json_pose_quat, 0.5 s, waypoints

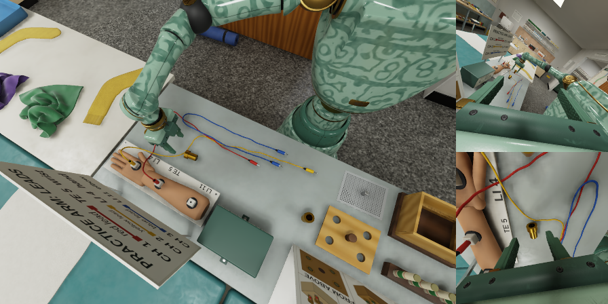R 414 -576 102, 4 21 -98, -100 8 -2, 55. L 496 118 417, -17 -98 -7, -89 12 44, 110. Base. Camera 656 -313 737, -36 -12 -93, -24 97 -3
{"right": {"position": [0.414, -0.576, 0.102], "rotation": [0.085, -0.676, 0.729, 0.066], "gripper": 0.055}, "left": {"position": [0.496, 0.118, 0.417], "rotation": [0.607, 0.585, -0.439, 0.311], "gripper": 0.110}, "base": [0.000, 0.000, 0.000]}

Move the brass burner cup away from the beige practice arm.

{"right": {"position": [0.416, -0.561, 0.047], "rotation": [0.148, -0.643, 0.741, 0.125]}}
